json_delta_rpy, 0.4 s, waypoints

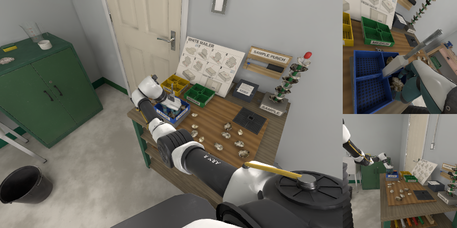R 553 -259 81, 0 2 -100, -33 -95 -2, 28, tips 16 15 124, 15 70 126, 6 45 63, -10 43 56, -22 42 51. Base. Head -24 49. Camera 65 -35 694, 60 -27 -76, -41 -91 0

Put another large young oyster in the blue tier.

{"arm": {"position": {"x": -2.8, "y": 0.3, "z": 32.7}, "rotation": {"roll": 0.0, "pitch": -0.1, "yaw": 0.6}, "grip": 0.27, "thumb": {"thumb_x": -0.4, "thumb_y": 3.5, "thumb_z": 0.0}, "index": {"index_x": 0.0, "index_y": 4.0, "index_z": 0.0}, "middle": {"middle_x": 0.0, "middle_y": -1.0, "middle_z": 6.0}, "ring": {"ring_x": 0.0, "ring_y": -1.0, "ring_z": 2.0}, "little": {"little_x": 0.0, "little_y": 0.0, "little_z": 3.0}}, "base": {"forward": 0.0, "left": -0.2, "turn_left": 0.0}}
